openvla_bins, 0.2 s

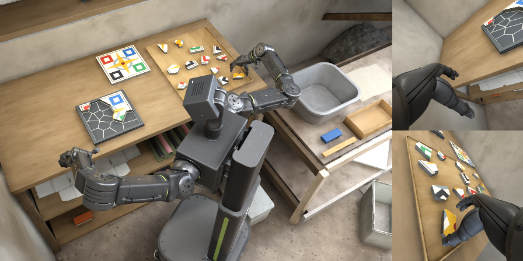R 227 -307 2044, -6 59 80, -93 -32 16, 71, tips 13 -3 105, 20 81 105, 6 81 106, -8 34 56, -18 33 50. L -495 143 1578, -5 59 81, 78 53 -34, 79, tips 13 7 104, 20 -85 106, 5 -85 105, -8 -34 55, -18 -33 50. Base. Camera 1492, 6 -59 -80

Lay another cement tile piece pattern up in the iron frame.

128 128 128 128 128 128 225 128 128 128 128 128 128 128 128 128 128 128 128 128 128 128 128 128 128 128 128 128 250 128 128 128 128 128 128 128 128 128 128 128 128 128 128 128 128 128 128
